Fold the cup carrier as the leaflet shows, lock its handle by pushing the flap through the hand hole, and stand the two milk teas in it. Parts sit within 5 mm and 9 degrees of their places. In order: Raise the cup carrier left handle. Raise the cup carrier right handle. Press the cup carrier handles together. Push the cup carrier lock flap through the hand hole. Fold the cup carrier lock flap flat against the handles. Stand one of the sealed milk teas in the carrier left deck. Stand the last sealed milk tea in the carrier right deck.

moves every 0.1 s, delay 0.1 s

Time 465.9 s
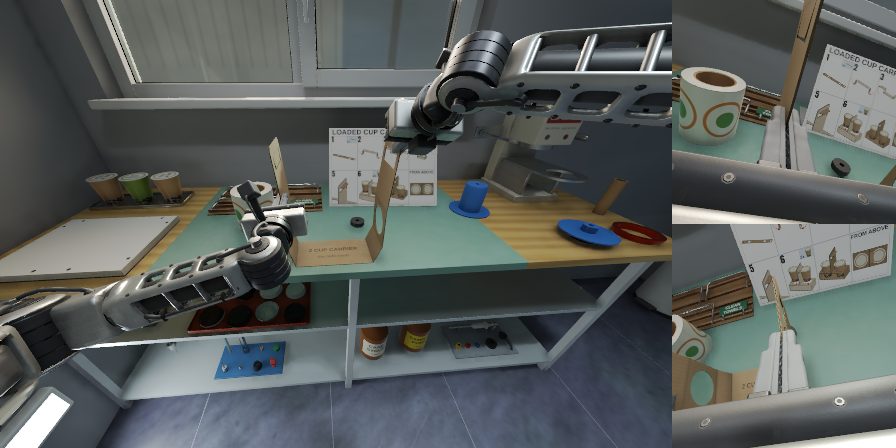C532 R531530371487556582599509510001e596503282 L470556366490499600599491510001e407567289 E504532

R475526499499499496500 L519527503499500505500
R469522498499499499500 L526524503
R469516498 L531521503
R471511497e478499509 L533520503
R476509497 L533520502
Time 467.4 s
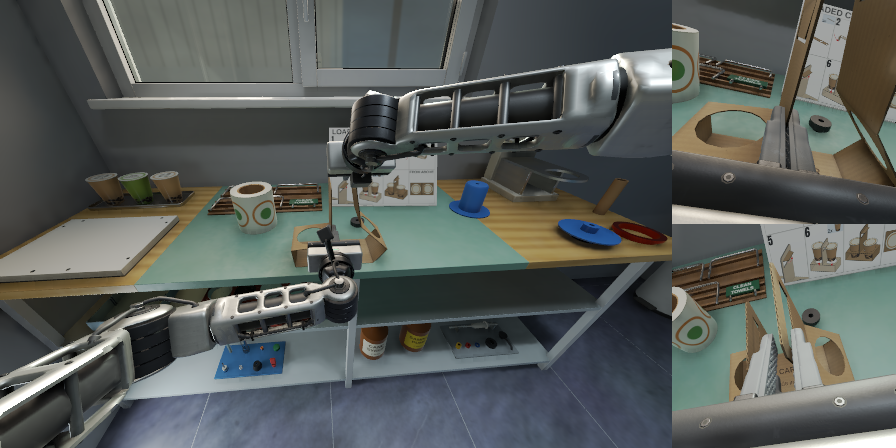C532 R508544368492557582600500510026e576504291 L496578368490500599599500510001e433577294 E504532

R485500499
R483500499
R486501499 L500497500
R490501499500500500488 L499493500499500501500
R493501500 L499487500499500503500
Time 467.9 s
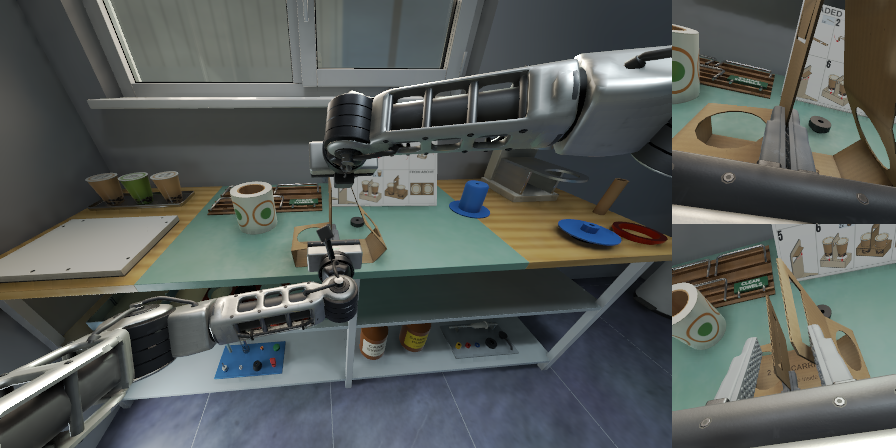C532 R500545368492558581600500510041e570504293 L496577368490500599599500510001e433577294 E504532

R495501500500500500488 L499483500500500505500
L500485500500500504500
R501500500501500500492 L500489501499500503500
R503499500 L500494501
L500497500500501501516
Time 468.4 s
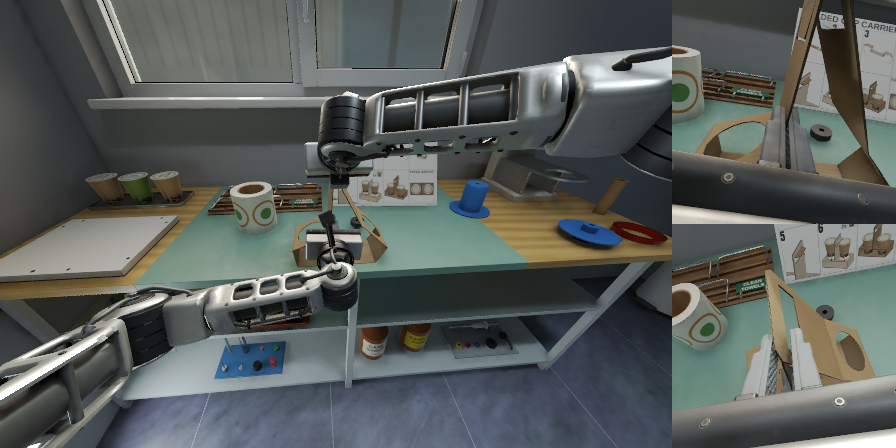C532 R499545368493557582600500509015e568504293 L496571368490500599599507510001e432574296 E504532

R501501500 L498500500
L495500500500500500531
R501501500499500500497 L493501500
L493500498
R500500500 L496500489
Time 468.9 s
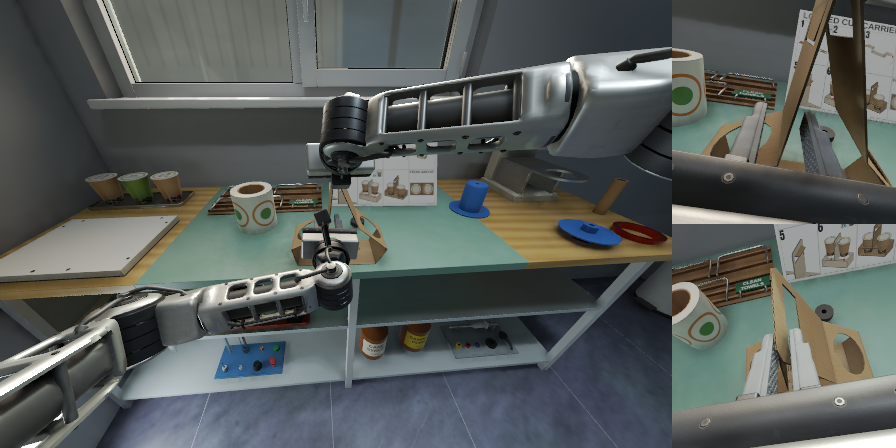C532 R499545367492557581600500510013e569504293 L494570368490500600599508510034e430574295 E504532

L499500479
L501501474
L501500476500500500503
L498498486502501499500
L494494495504504496500
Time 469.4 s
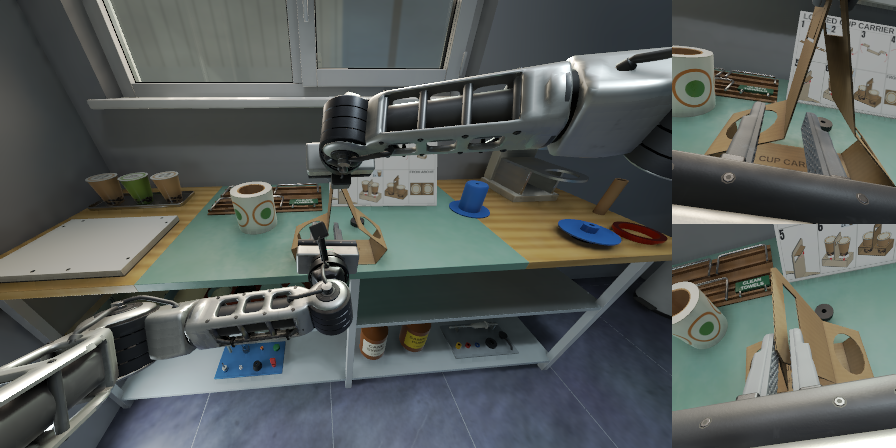C532 R499545367492558581600500510013e569504293 L494570358491500600599508509037e428576293 E504532

L489490500508507493500
L484484501511510490500
L480480501513514487500
L479477501515517485512
L483476502513520484500e460484483
